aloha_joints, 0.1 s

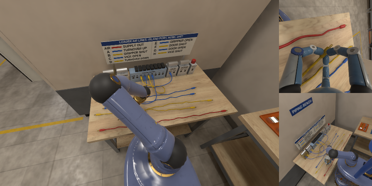R joints -53 48 -55 133 -97 -81 71, 341 189 36, -18 65 -74, 75 58 32, 11, tips 0 -14 132, 10 6 130, -12 8 132. Torso joints 543. Base. Head -12 52. Camera 14 135 710, 60 -13 -79, -21 -98 0
[-0.925, 0.839, -0.969, 2.325, -1.696, -1.421, 1.247, 0.08, 0.000, -0.014, 0.132, 0.010, 0.006, 0.130, -0.012, 0.008, 0.132, 0.543, 0.000, 0.000, 0.000, -0.209, 0.907]

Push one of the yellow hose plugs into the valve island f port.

[-0.918, 0.837, -0.968, 2.322, -1.702, -1.430, 1.247, 0.00, 0.000, -0.009, 0.129, 0.007, 0.004, 0.128, -0.006, 0.003, 0.128, 0.543, 0.000, 0.000, 0.000, -0.209, 0.906]
